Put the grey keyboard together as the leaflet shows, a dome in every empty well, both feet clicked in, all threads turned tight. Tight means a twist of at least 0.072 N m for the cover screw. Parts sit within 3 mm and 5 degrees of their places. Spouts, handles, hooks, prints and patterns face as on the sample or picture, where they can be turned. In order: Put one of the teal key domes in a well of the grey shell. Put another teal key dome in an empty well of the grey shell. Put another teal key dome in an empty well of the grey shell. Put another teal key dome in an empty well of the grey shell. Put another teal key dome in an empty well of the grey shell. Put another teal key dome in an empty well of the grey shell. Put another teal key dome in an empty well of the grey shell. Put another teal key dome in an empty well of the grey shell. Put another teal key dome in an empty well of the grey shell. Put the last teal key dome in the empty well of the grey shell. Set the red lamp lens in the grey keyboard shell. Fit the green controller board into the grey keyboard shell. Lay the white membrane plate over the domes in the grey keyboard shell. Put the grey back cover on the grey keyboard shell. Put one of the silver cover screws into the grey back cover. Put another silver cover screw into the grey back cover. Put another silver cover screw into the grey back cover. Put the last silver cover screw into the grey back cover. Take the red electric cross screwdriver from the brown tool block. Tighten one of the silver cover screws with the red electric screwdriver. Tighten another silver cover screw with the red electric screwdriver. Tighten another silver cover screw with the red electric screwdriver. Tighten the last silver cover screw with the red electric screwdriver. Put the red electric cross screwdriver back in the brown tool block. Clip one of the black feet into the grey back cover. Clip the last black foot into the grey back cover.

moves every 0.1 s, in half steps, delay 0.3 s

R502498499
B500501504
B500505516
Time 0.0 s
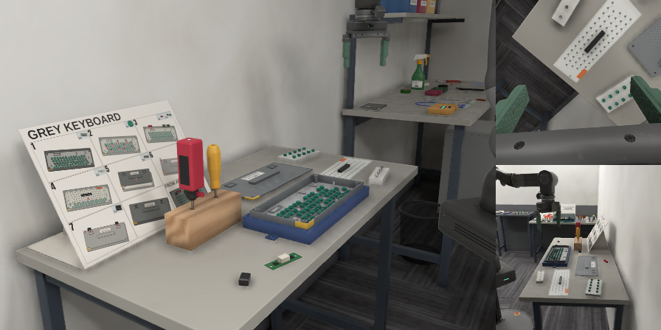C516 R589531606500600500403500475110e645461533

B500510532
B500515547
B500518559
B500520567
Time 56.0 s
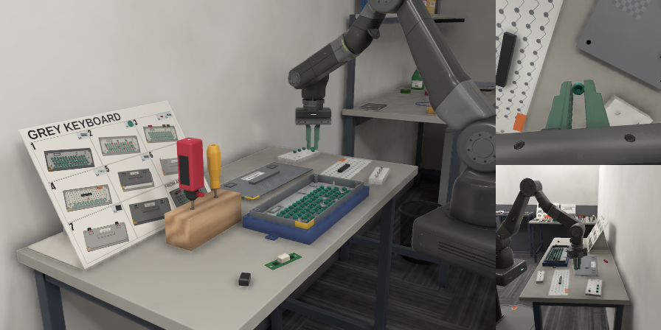C516 R551596611500600500400500507012e592481552

R497498394
R497500394
R497500394
R499500392
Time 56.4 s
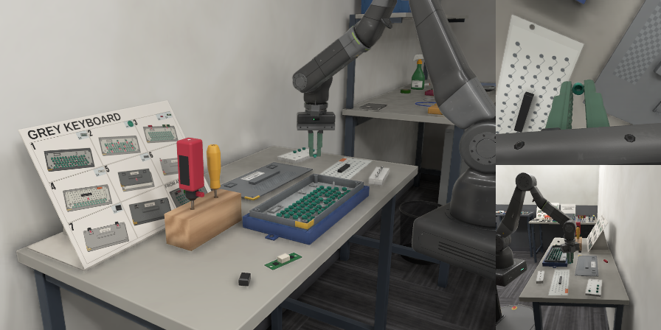C516 R550596588500600500400500507012e594474539

R497500392
R497502392
R497504394
R499508394
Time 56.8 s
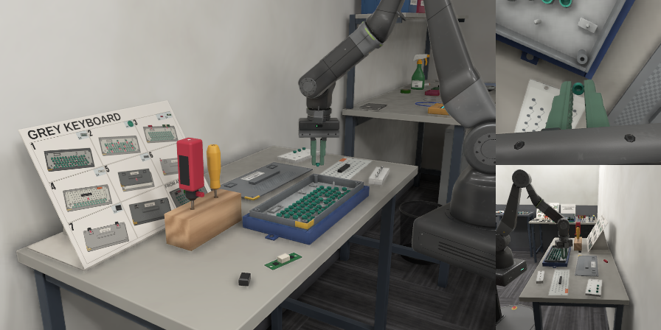C516 R549596565500600500400500507012e597470526

R499512396
R497516400
R497520420
R499526446
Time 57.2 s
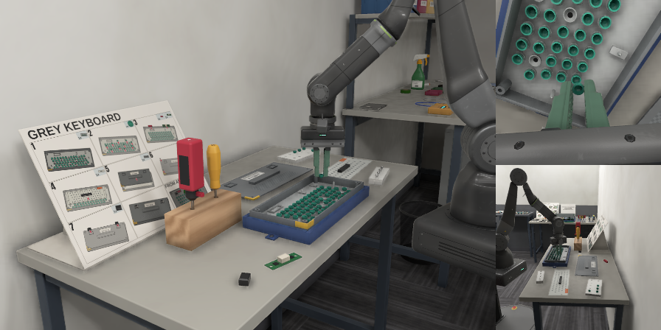C516 R549598542500600501400500507012e599467516

R502522474
R500516492
R500510500
R500508500
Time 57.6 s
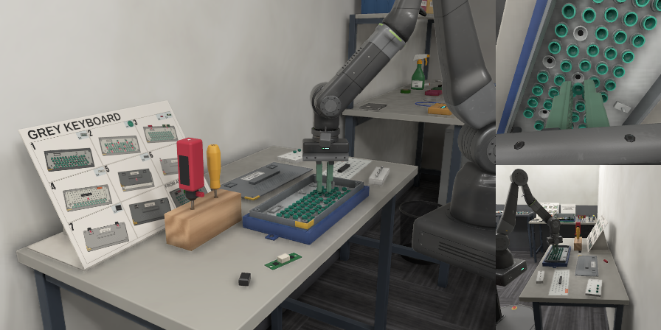C516 R548603527500600500400500507012e597467508

hold
hold
hold
hold
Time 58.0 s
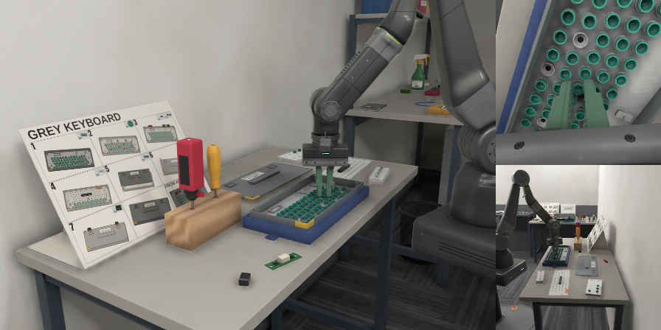C516 R548605527500600500400500507012e595468508

R502500502
R504500504
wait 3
R502500500500500500508
hold
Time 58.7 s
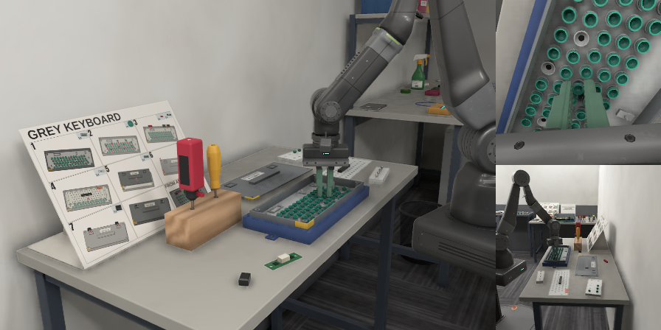C516 R548605527500600500400500507012e594469508

hold
hold
hold
hold
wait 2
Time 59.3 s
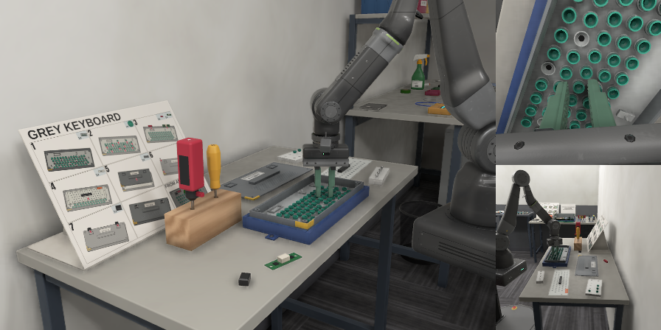C516 R548605527500600500400500507020e594469508

R500490500
R500482504
R500480528
R499480556
R497484582
R495488598
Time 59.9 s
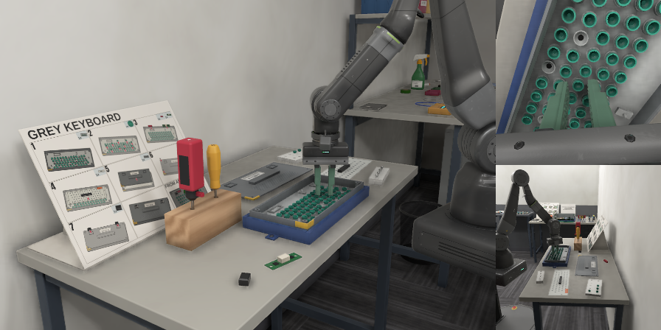C516 R548603527500600500400500507020e596468508

R495494606
R495496608
R495496606
R495496606
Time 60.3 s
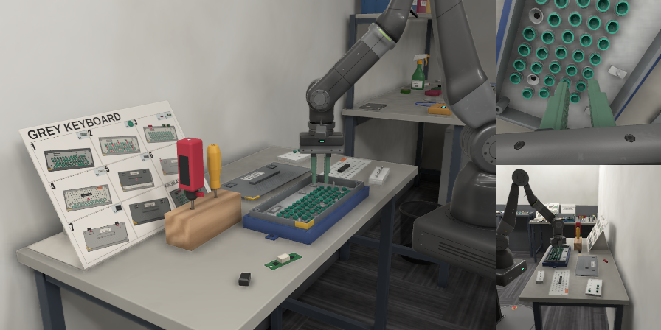C516 R547600543500600500400500507020e596468516

R495498606
R495498606
R495498606
R495498604
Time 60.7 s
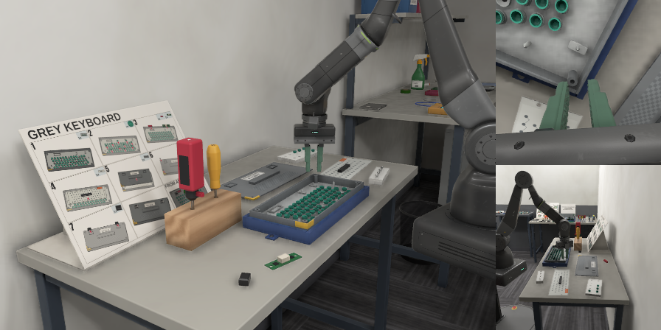C516 R546599566500600499400500507020e593472527

R497500604
R497500604
R495500606
R493500604
